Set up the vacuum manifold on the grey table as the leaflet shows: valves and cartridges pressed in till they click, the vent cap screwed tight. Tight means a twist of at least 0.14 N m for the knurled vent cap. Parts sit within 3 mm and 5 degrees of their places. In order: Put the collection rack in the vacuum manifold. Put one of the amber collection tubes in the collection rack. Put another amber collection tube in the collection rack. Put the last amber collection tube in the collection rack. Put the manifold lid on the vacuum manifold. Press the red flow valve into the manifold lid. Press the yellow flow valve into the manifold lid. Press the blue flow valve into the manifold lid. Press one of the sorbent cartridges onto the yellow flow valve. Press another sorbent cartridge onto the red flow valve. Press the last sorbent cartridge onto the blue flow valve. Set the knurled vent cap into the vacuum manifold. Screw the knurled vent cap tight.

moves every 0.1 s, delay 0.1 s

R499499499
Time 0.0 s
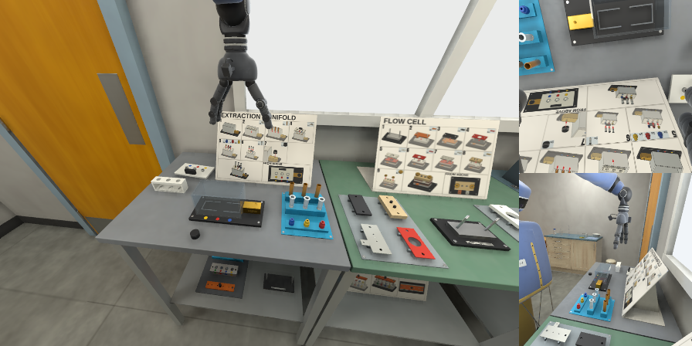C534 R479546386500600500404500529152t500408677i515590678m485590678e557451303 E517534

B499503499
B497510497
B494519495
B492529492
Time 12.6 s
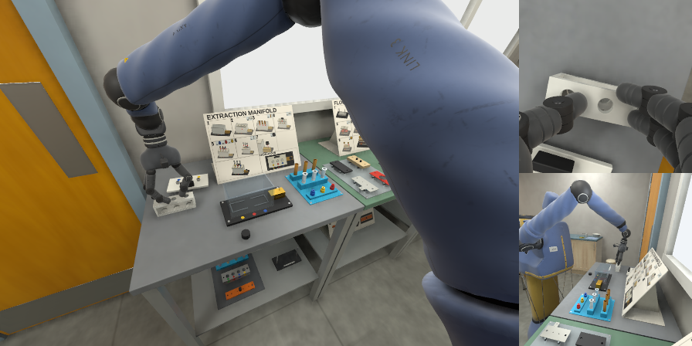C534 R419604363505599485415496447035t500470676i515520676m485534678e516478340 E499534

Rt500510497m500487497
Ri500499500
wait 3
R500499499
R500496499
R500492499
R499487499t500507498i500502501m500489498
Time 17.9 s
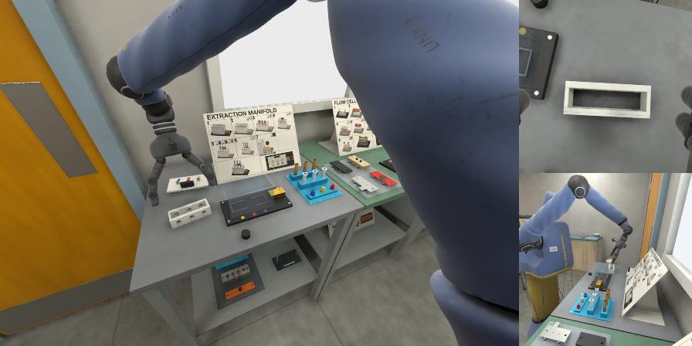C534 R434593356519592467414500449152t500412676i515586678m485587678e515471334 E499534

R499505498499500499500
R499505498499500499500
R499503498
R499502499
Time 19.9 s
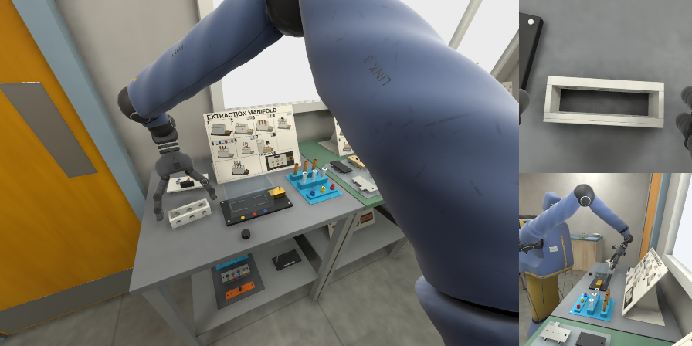C534 R433609356522590463414500449152t500412676i515586678m485587678e511482341 E499534

R499511499
R500509499
R500505499
hold
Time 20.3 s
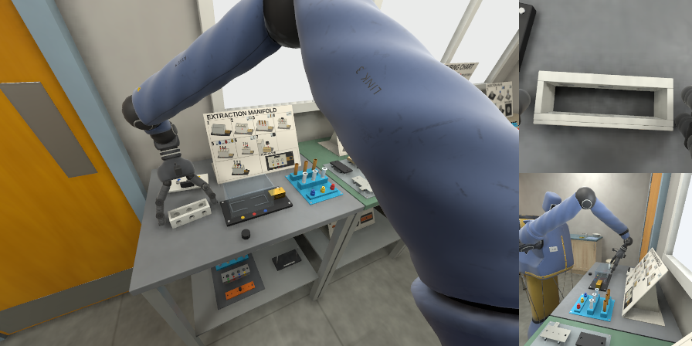C534 R433614356522590463414500449152t500412676i515586678m485587678e510485343 E499534

hold
hold
Rt500506500i500495500m500494500
hold
hold
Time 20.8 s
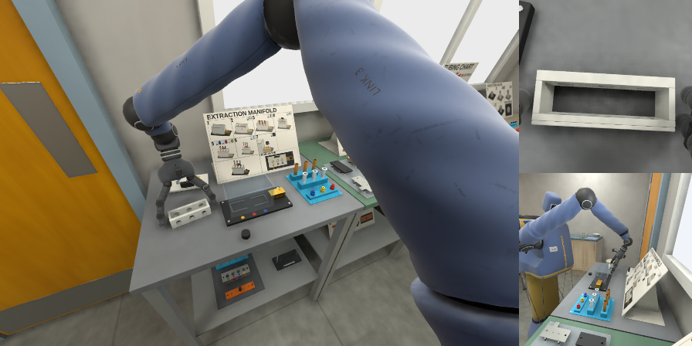C534 R433614356522590463414500449146t500415677i515583678m485583678e510485343 E499534

Rt500503500i500496500m500495500
Ri500496500m500495500
Rt500503500i500496500m500495500
Rt500503500i500496500m500495500
Rt500503500i500496500m500495500
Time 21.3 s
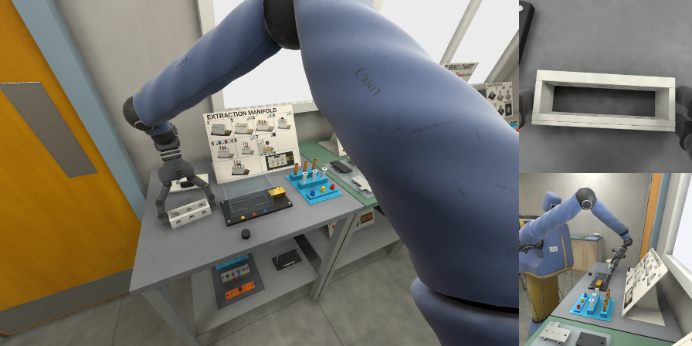C534 R433614356521590463414500449134t500420677i515577678m485576678e510485343 E499534

Rt500503500i500496500m500495500
Rt500503500i500496500m500495500
Rt500499500i500496500m500500501
Ri500496499m500501500
Rt500504501i500499500m500496501
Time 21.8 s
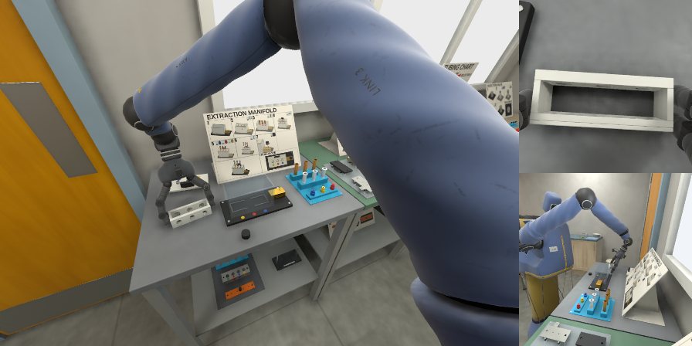C534 R433614356522590463414500449128t500421676i515572678m485573678e510485343 E499534

Rt500511502i500496501m500492501
Rt500516502i500493502m500488501
Ri500491502
Rt500514502i500490501m500487501
hold
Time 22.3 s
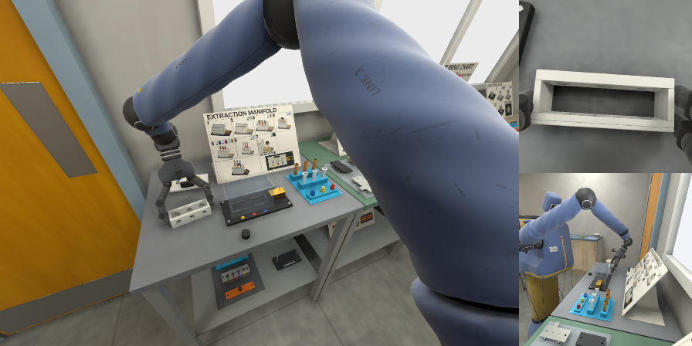C534 R433614356522590463414500449125t500424677i515572678m485571678e510485343 E499534

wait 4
R500494499
R500486499e499490493
R500477499
R500469498
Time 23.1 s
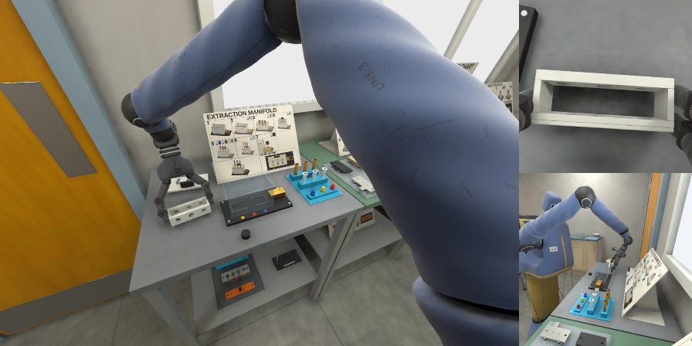C534 R433611356521591463414500449125t500424677i515572678m485571678e510483341 E499534

R500468499502500501500
R500474499505500503500
R500483499509500505500
R498490499513500507500
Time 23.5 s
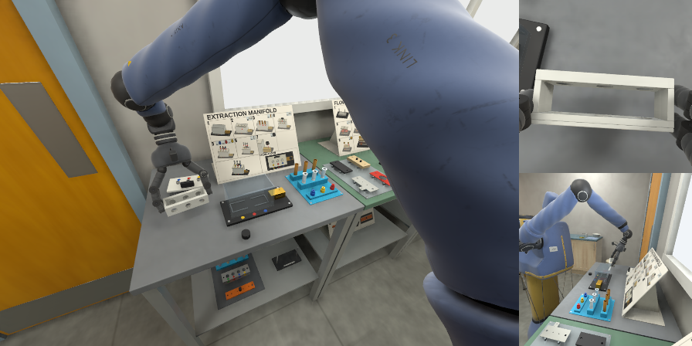C534 R433599356519593468414500449125t500424677i515572678m485571678e514475337 E499534

R496495499515500509500
R495497500516500510500
R495498500516500510500e528492500
R495499500516500510500
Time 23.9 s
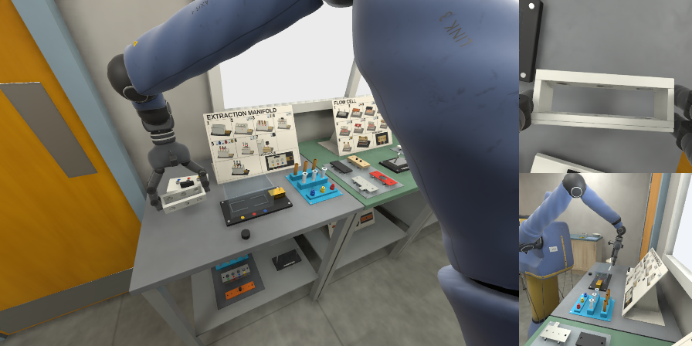C534 R431598357506599490414500449125t500424677i515572678m485571678e527472338 E499534

R495500499516500509500
R495500499516500510500
R495501500516500510500
R495502500516500510500
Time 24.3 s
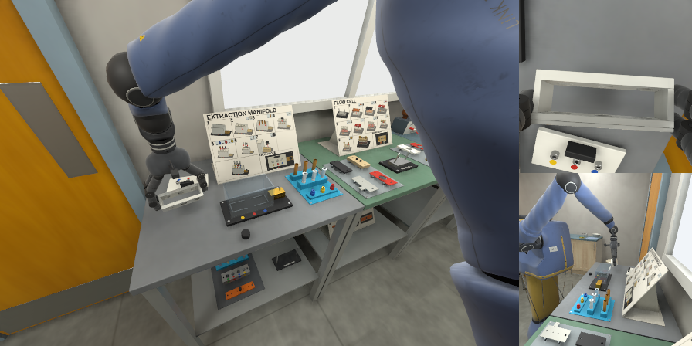C534 R429598358493599513414500449125t500424677i515572678m485571678e535468337 E499534

R495503499516500509500e505495496
R495503499516500509500e502494495
R495503500516500509500e499496497
R495503500516500510500e495498498
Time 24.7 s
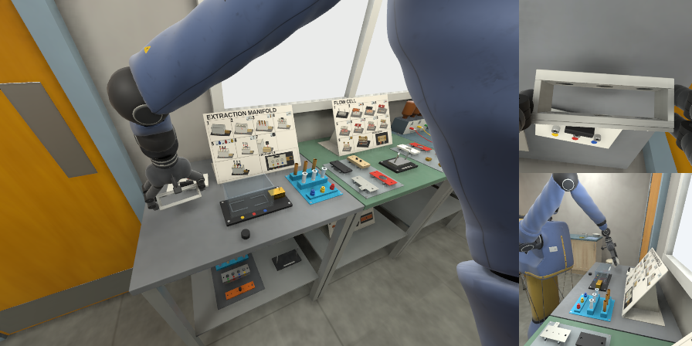C534 R426599359479591535414500449125t500424677i515572678m485571678e538466335 E499534

R495504500516500510500
R495505499516500509500
R496506499516500509500
R496506500516500509500
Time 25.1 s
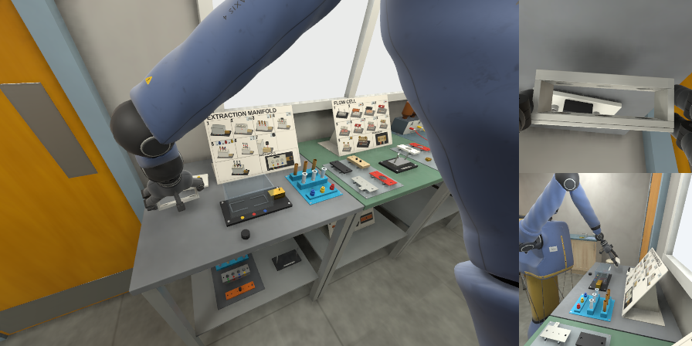C534 R424601360468577555414500450125t500424677i515572678m485571678e534465334 E499534

R496506500517500509500e465503494
R497507500517501509500e456504491
R497508499515501508500e455510494
R498511499512500506500e461518502
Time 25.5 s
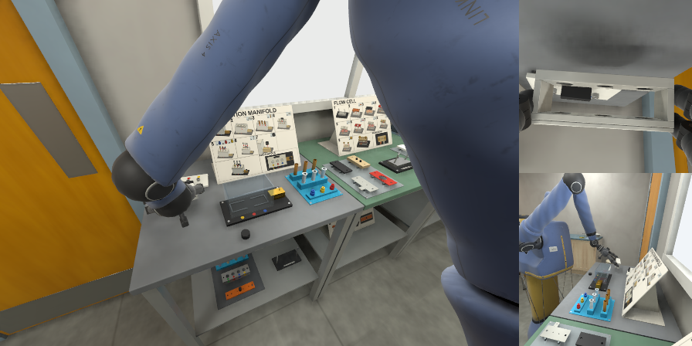C534 R423603360459558571413499450125t500424677i515572678m485571678e520466331 E499534

R499514499508500504500e473525512
R500518499e484528516
R500514499e490520511
R500506499
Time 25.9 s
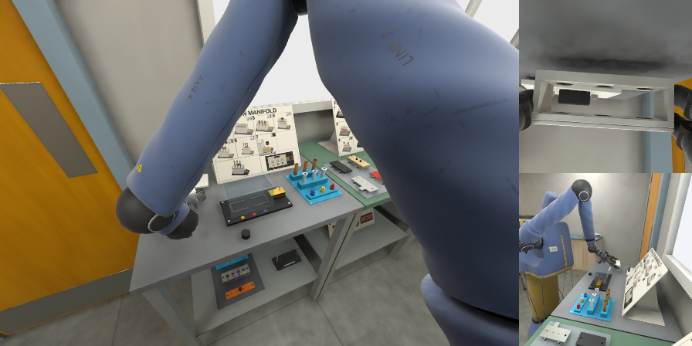C534 R422610360456549575414499450125t500424677i515572678m485571678e509475335 E499534

hold
hold
hold
R500500499
R500501499e505510510
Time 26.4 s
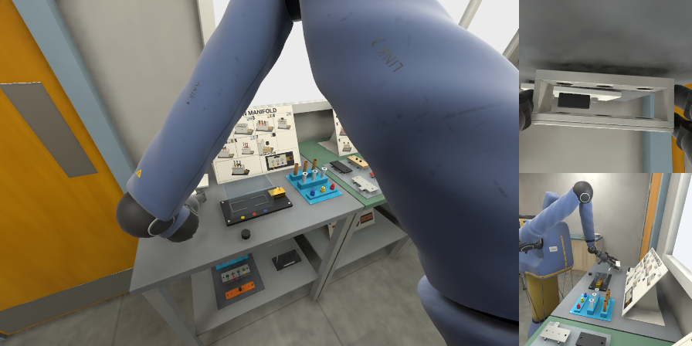C534 R422611360456549575414500450125t500424677i515572678m485571678e508476336 E499534

R499502499e507516515
R500504499e507518516
R500504499e505515512
R500503499e502510507
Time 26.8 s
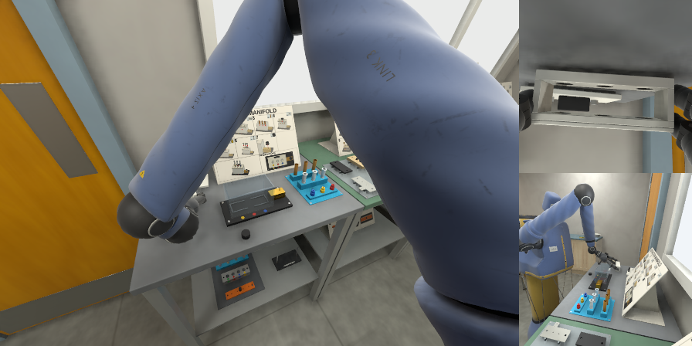C534 R422612360456549575414500450125t500424677i515572678m485571678e509481340 E499534

R499504499
R499498499
hold
hold
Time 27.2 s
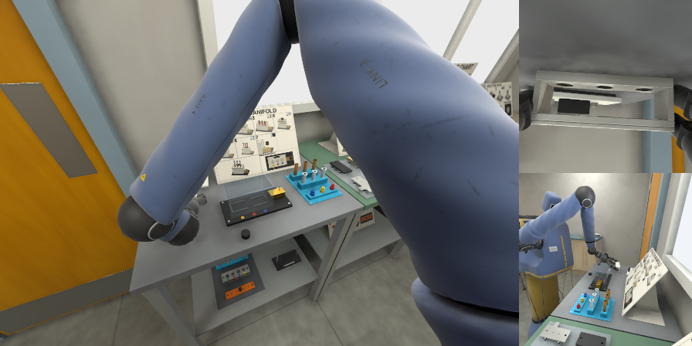C534 R423613360456549576414500450125t500424677i515571678m485571678e509483341 E499534

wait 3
Rt500509501i500493501m500491501
Rt500503500i500498500m500497500
Rt500499500i500501500m500501500
Rt500498500i500503500m500503500
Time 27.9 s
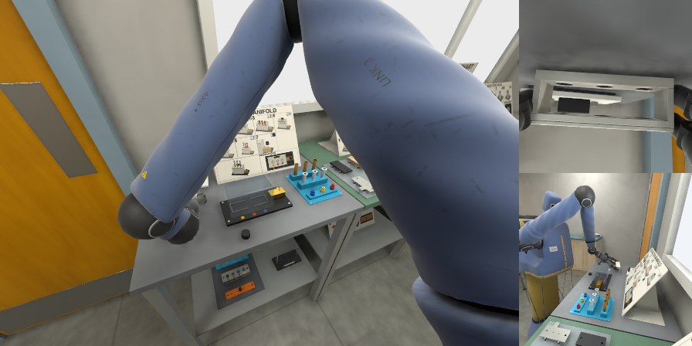C534 R422613360456549575414500450126t500423676i515572678m485572678e510483341 E499534

Rt500497500i500504500m500504500
Rt500496500i500505500m500505500
Rt500492501i500512500m500513500
Rt500494501m500511500
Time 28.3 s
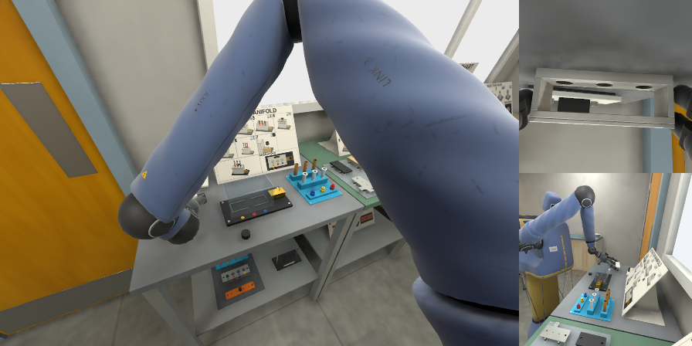C534 R422612360456549575414500450135t500418676i515577678m485577678e510483341 E499534

Rt500495500
hold
hold
hold
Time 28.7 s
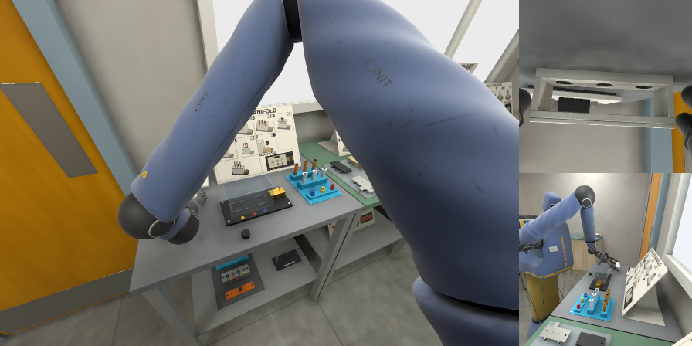C534 R422613360456549575414500450151t500412677i515586678m485587678e510483341 E499534

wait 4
R500498498
R501493496
R503487493
R505482490
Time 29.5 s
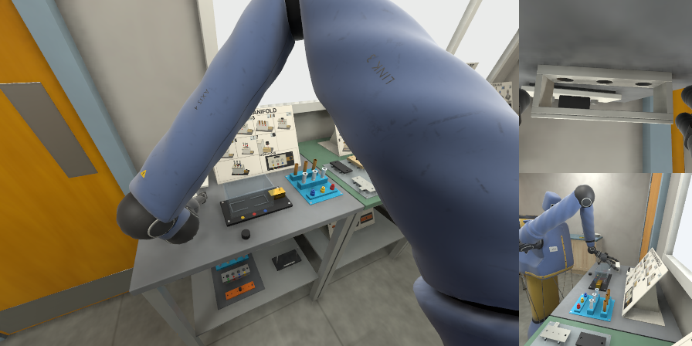C534 R423611360456549575414500450152t500412676i515586678m485587678e510482341 E499534

R505478489
R505477489e508481488
R505477489
R504477491499500499500
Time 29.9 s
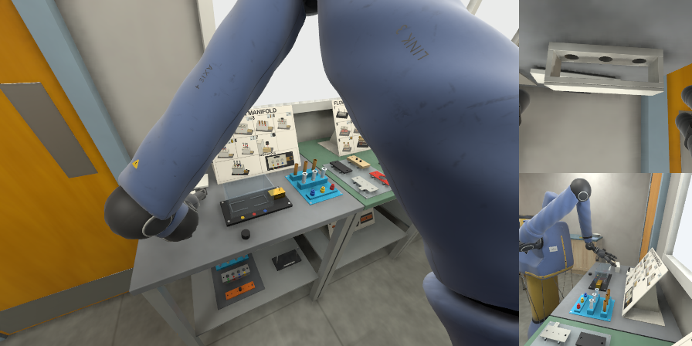C534 R425602355456549575414500450152t500412676i515586678m485587678e513475336 E499534

R503478494496500498500
R501481497491500495500
R499482500487500492500
R498482501485500491500
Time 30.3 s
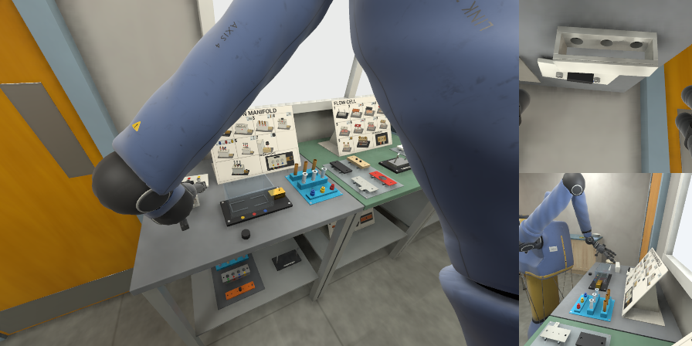C534 R427594354459557571413500450152t500412676i515586678m485587678e524469335 E499534

R497482501484500491500
R497483501484499491500e534500505
R497483502484499491500e527501504
R497483503484500491500e519502503
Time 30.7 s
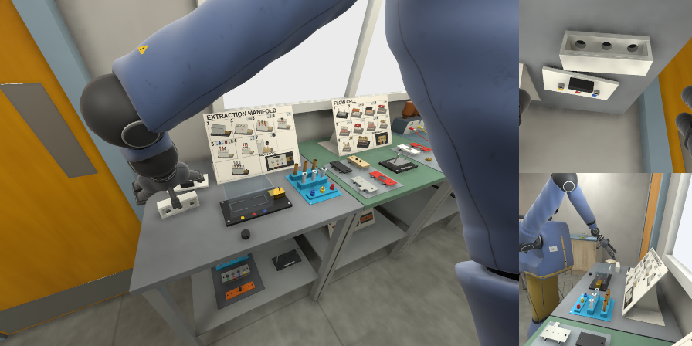C534 R426587354468577556414501450152t500412676i515586678m485587678e540468337 E499534

R496484502484500492500e512503503
R497486502487500493500
R497490501491500495500
R498495500
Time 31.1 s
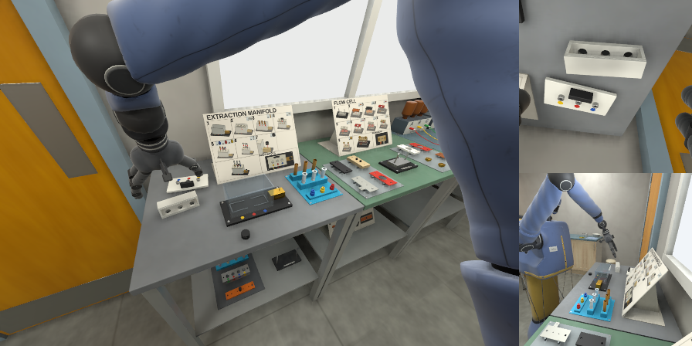C534 R426582355477589539414500450152t500412676i515586678m485587678e546467337 E499534

hold
hold
R499499499
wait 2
R498500499
hold
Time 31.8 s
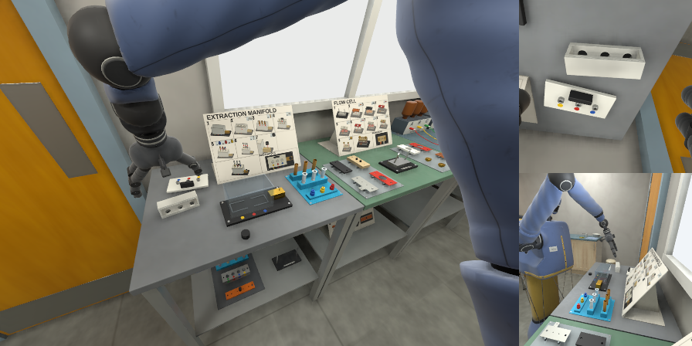C534 R426581355478590537414500450152t500412676i515586678m485587678e546467338 E499534

hold
R499499500499500499500
R498502501497500498500
R496506503495500497500
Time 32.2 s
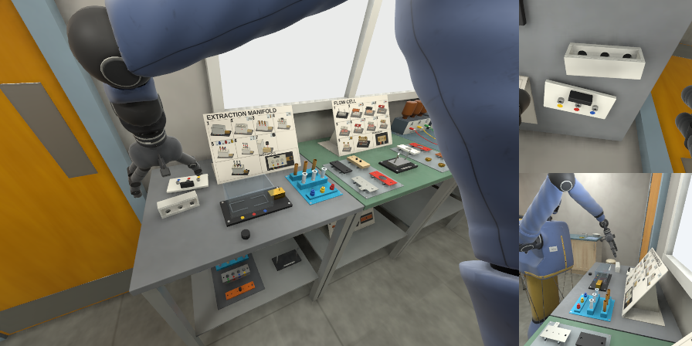C534 R425581355479591536414500450152t500412676i515586678m485587678e545468338 E499534

R494513508490500494500
R493518512486500492500
R492521513484500491500
R492521513483500490500
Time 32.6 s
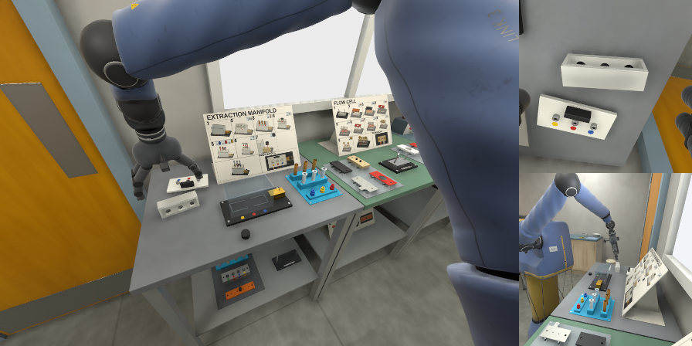C534 R423588359488597521414500450152t500412676i515586678m485587678e541473342 E499534

R492521513483500490500e465520508
R491521512484500490500
R493520509486501491500
R495519506488501492500
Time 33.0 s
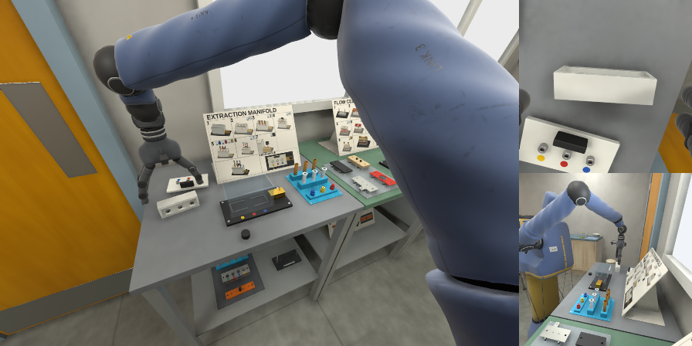C534 R421597364502600496414500450152t500412676i515586678m485587678e527481345 E499534

R497519504489500493500e466511497
R498519503489500493500e463506492
R498519501489500493500e462511493
R499520500489500493500e462518495
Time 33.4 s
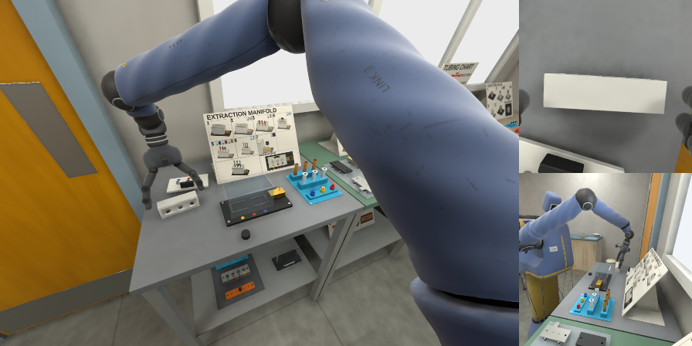C534 R420606365513597478413500450152t500412676i515586678m485587678e512487344 E499534

R499518501490500494500e465519496
R499514501492500495500e469516495
R500507499495500497500
R500502498
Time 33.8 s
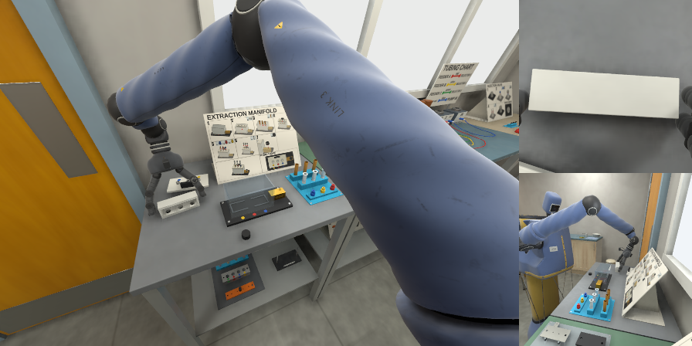C534 R420614366520591465413500450152t500412676i515586678m485587678e498493342 E499534

hold
hold
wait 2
R501498499
R502498499
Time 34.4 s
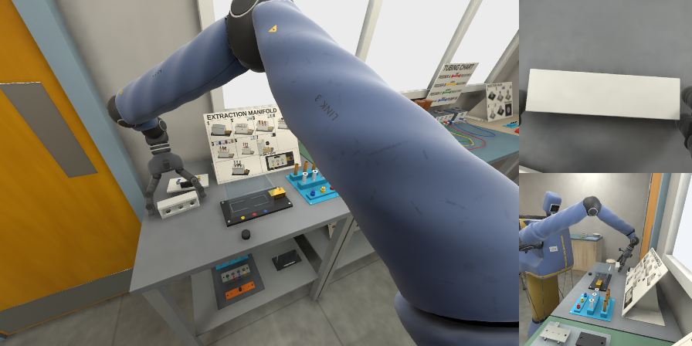C534 R420614365520591464413500450152t500412676i515586678m485587678e496494342 E499534

hold
hold
hold
Rt500506500i500495500m500494500
hold
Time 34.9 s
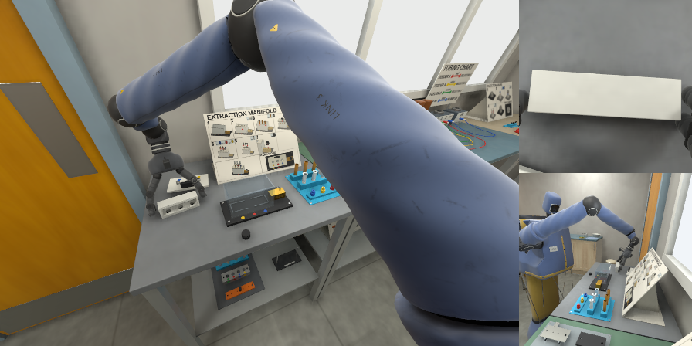C534 R420614366520591464413500450152t500412676i515586678m485586678e497494342 E499534

Rt500505500i500495500m500495500
Rt500503500i500496500m500495500
Rt500502500i500495500m500495500
Rt500502500m500495500
Rt500503500i500496500m500495500
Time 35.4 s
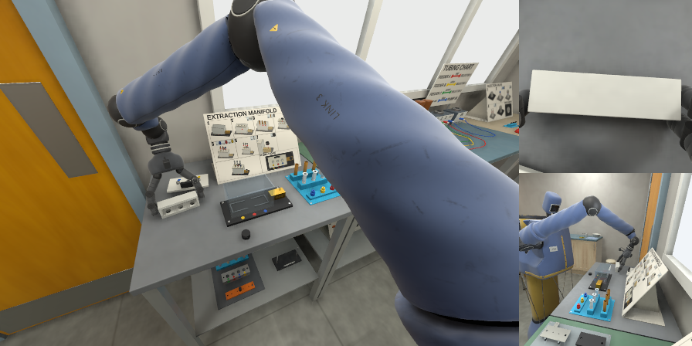C534 R420614366520591464413500450135t500420677i515577678m485577678e497494342 E499534

Rt500503500i500496500m500495500
Rt500504500i500496500m500495500
Rt500504500i500496500m500495500
Rt500499500i500496500m500499500
Rt500504501i500498500m500496501
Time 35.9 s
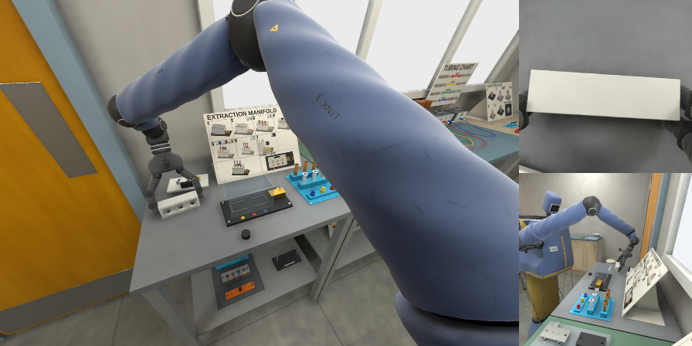C534 R420614366520591464413500450128t500422676i515572678m485572678e497494342 E499534

Rt500509502i500495501m500493501
Rt500515503i500492502m500490502
Rt500513502i500491501m500490501
Rt500513501i500488501m500487501
R500496499
R500491499
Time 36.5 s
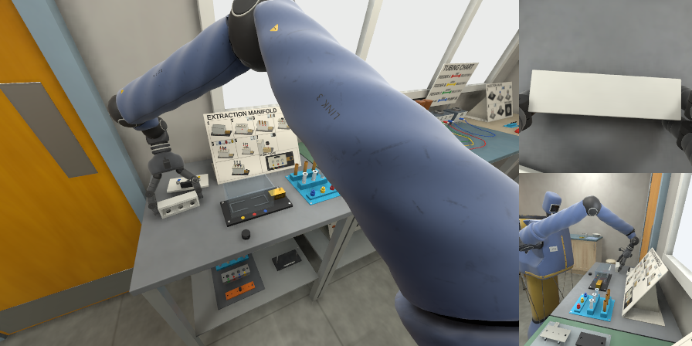C534 R420614366520591464413500450124t500425677i515573678m485572678e497494342 E499534

R501489498502500501500t500513502i500489501
R502490496505500502500
R503492496508500505500
R502494496512500507500
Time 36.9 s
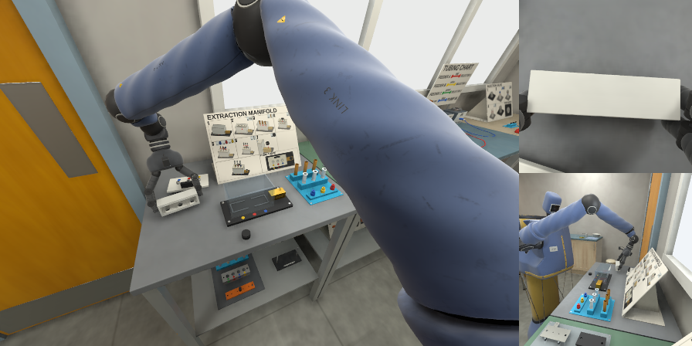C534 R421610365519593467413500450124t500424676i515572678m485571678e500491342 E499534

R503496497515500509500
R502497495516500510500
R502497495516500510500
R501497495516500510500
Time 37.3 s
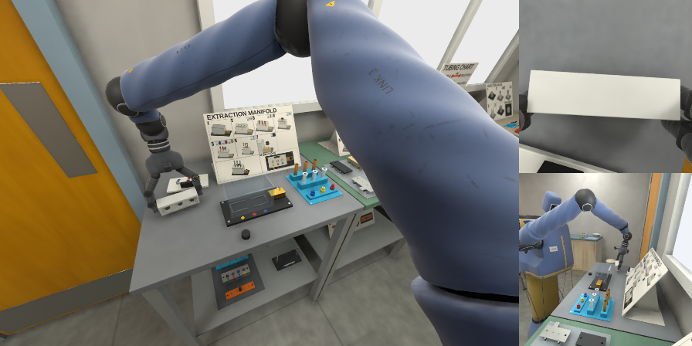C534 R421609365508599487413500450124t500424676i515572678m485571678e517488347 E499534

R501498496516500510500e528491501
R502498496516500510500
R502498496517500510500
R501499495516500509500
